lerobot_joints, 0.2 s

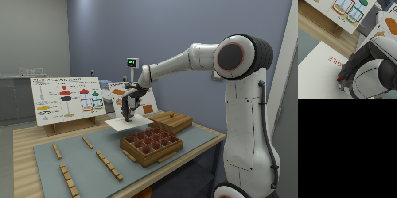R joints 10 6 100 -4 43 -22, 673 -75 974, 1 0 -100, 100 -7 1, 0, tips 22 56 176, 33 77 178, 9 76 178, -14 58 84, -31 59 76. Torso joints 370. Base. Camera 4 405 1278, 71 -66 -23, -67 -74 6
{"j1.pos": 10.5, "j2.pos": 6.2, "j3.pos": 99.6, "j4.pos": -4.4, "j5.pos": 43.1, "j6.pos": -21.9, "grip.pos": 0, "thumb_x.pos": 21.6, "thumb_y.pos": 56.1, "thumb_z.pos": 176.3, "index_x.pos": 33.2, "index_y.pos": 76.9, "index_z.pos": 178.1, "middle_x.pos": 9.1, "middle_y.pos": 76.4, "middle_z.pos": 177.6, "ring_x.pos": -13.9, "ring_y.pos": 58.0, "ring_z.pos": 83.7, "little_x.pos": -30.6, "little_y.pos": 58.5, "little_z.pos": 75.7, "t1.pos": 370.2, "forward.pos": 0.0, "left.pos": 0.0, "turn_left.pos": 0.0}

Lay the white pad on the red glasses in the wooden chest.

{"j1.pos": 12.6, "j2.pos": -1.3, "j3.pos": 106.4, "j4.pos": -2.5, "j5.pos": 44.8, "j6.pos": -26.8, "grip.pos": 0, "thumb_x.pos": 22.5, "thumb_y.pos": 68.4, "thumb_z.pos": 172.2, "index_x.pos": 32.7, "index_y.pos": 71.9, "index_z.pos": 176.0, "middle_x.pos": 8.6, "middle_y.pos": 70.7, "middle_z.pos": 174.8, "ring_x.pos": -14.0, "ring_y.pos": 58.9, "ring_z.pos": 80.7, "little_x.pos": -30.5, "little_y.pos": 59.3, "little_z.pos": 73.5, "t1.pos": 370.1, "forward.pos": 0.0, "left.pos": -0.2, "turn_left.pos": 0.0}
